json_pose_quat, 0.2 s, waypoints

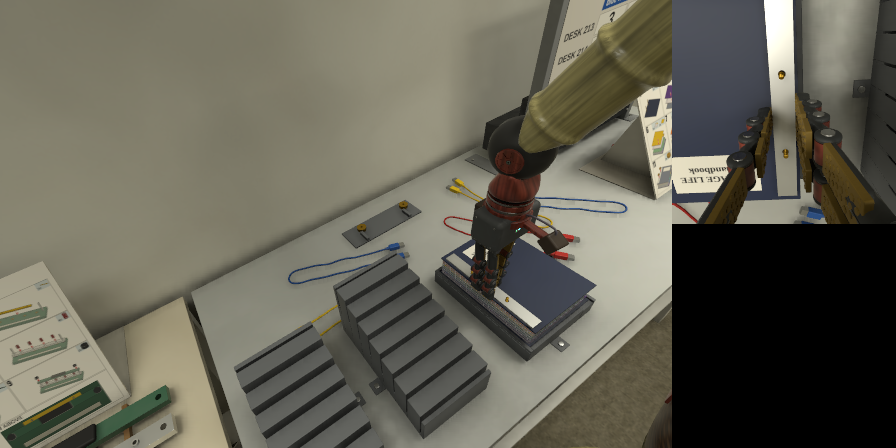R 480 93 97, 1 0 -100, 9 100 0, 21. Base. Camera 271 499 630, 67 -36 -65, -58 -80 -15
{"arm": {"position": [0.480, 0.093, 0.097], "rotation": [0.003, 0.045, 0.999, 0.000], "gripper": 0.021}, "base": [0.000, 0.000, 0.000]}

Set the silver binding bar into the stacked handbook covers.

{"arm": {"position": [0.479, 0.092, 0.095], "rotation": [0.002, 0.046, 0.999, -0.001], "gripper": 0.040}}
